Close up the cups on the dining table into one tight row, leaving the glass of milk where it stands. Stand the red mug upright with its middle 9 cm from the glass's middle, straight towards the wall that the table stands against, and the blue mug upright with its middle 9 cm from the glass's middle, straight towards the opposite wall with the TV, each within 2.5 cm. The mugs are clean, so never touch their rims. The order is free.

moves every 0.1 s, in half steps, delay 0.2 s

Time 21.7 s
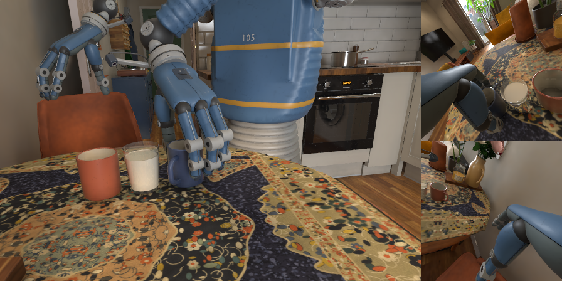C518 R392528478497600495442495418154t526483696i537667698m507668700r478668694e435368557 L484558393503600495444505582100t526488698i537363700m507363700r478362694e552428431

L510374501
L526366506
L549370515
L579396521
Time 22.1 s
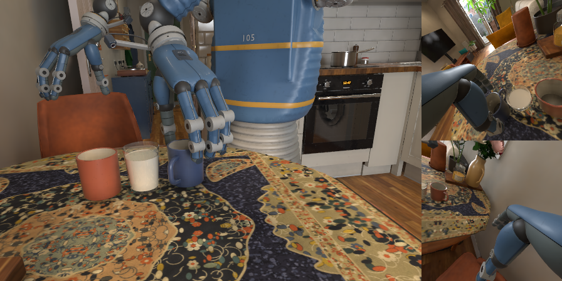C518 R392528478497600495442495418154t526483696i537667698m507668700r478668694e435368558 L485546393502600495444505582116t526496698i537354700m507354700r478353694e556419431

L603424526
L608452528
L597470525
L567482518503498496500
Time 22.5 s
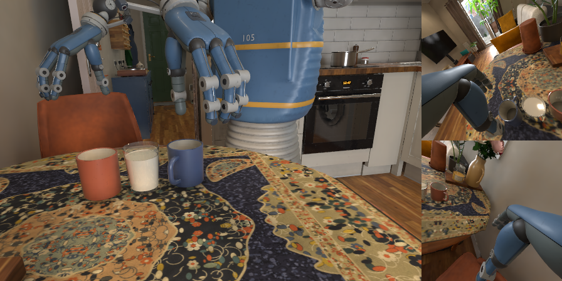C518 R392528478498600495442495418154t526483696i537667698m507668700r478668694e435368558 L494528395501600495444505583120t526498698i537352700m507352700r478351694e568405430

hold
L516496505
hold
hold
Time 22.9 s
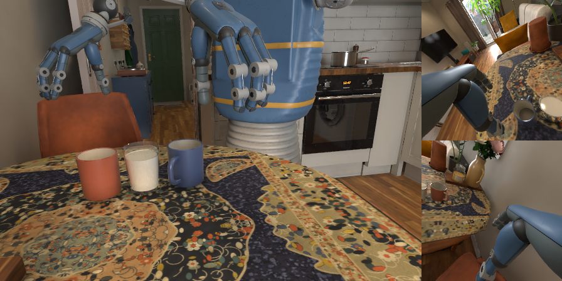C518 R392528478497600495442495418154t526483696i537667698m507668700r478668694e434368558 L505525398501600495444505583120t526498698i537352700m507352700r478351694e578399428

hold
hold
hold
L503498501
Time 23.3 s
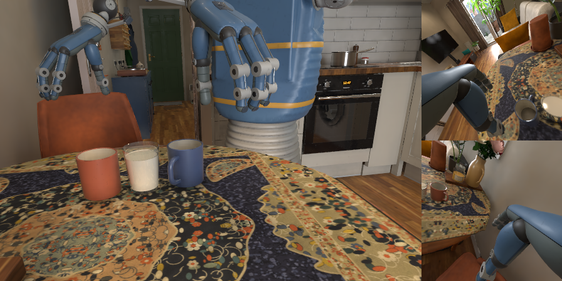C518 R392528478497600495442495418154t526483696i537667698m507668700r478668694e435368557 L507525399503600496443505582120t526498698i537352700m507352700r478351694e578399428

L504500500
hold
hold
L503498501
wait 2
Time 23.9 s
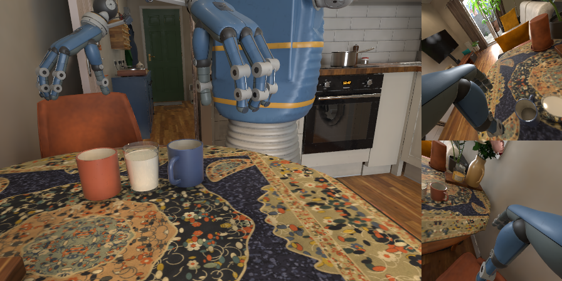C518 R392528478497600495442495418154t526483696i537667698m507668700r478668694e435368557 L507525399503600496443505582120t526498698i537352700m507352700r478351694e578399428

hold
hold
hold
hold
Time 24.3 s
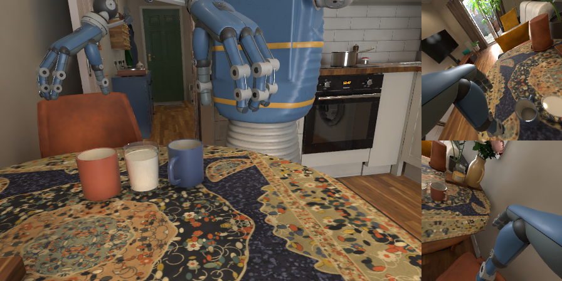C518 R392528478497600495442495418154t526483696i537667698m507668700r478668694e435368557 L507525399503600496443505582120t526498698i537352700m507352700r478351694e578399428

hold
hold
hold
hold
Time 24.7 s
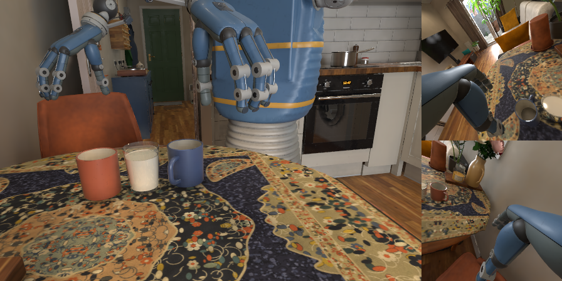C518 R392528478497600495442495418154t526483696i537667698m507668700r478668694e435368557 L507525399503600496443505582120t526498698i537352700m507352700r478351694e578399428

done
